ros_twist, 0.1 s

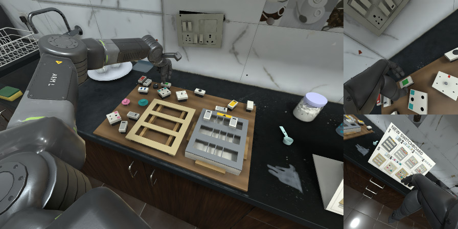R 307 -463 225, 0 0 -100, 97 24 0, 96, tips 15 -12 123, 21 106 124, 4 106 125, -13 107 122, -28 104 102. L 600 511 74, -2 0 -100, -95 -33 2, 33, tips 15 -23 124, 24 -70 126, 7 -71 125, -10 -40 66, -22 -39 59. Base. Head 38 44. Camera 69 51 541, 54 44 -72, 61 -79 -2

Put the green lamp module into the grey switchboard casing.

right_twist: {linear: {x: 0.000, y: 0.000, z: 0.000}, angular: {x: 0.00, y: 0.00, z: 0.00}}
right_gripper: {position: 0.096}
right_thumb: {thumb_x: 0.000, thumb_y: 0.000, thumb_z: 0.000}
right_index: {index_x: 0.000, index_y: 0.000, index_z: 0.000}
right_middle: {middle_x: 0.000, middle_y: 0.000, middle_z: 0.000}
right_ring: {ring_x: 0.000, ring_y: 0.000, ring_z: 0.000}
right_little: {little_x: 0.000, little_y: 0.000, little_z: 0.000}
left_twist: {linear: {x: 0.007, y: 0.013, z: -0.029}, angular: {x: 0.01, y: 0.00, z: -0.07}}
left_gripper: {position: 0.033}
left_thumb: {thumb_x: 0.000, thumb_y: 0.000, thumb_z: 0.000}
left_index: {index_x: 0.000, index_y: 0.000, index_z: 0.000}
left_middle: {middle_x: 0.000, middle_y: 0.000, middle_z: 0.000}
left_ring: {ring_x: 0.000, ring_y: 0.000, ring_z: 0.000}
left_little: {little_x: 0.000, little_y: 0.000, little_z: 0.000}
cmd_vel: {linear: {x: 0.000, y: 0.000}, angular: {z: 0.00}}
head: {pan: 0.00, tilt: 0.00}
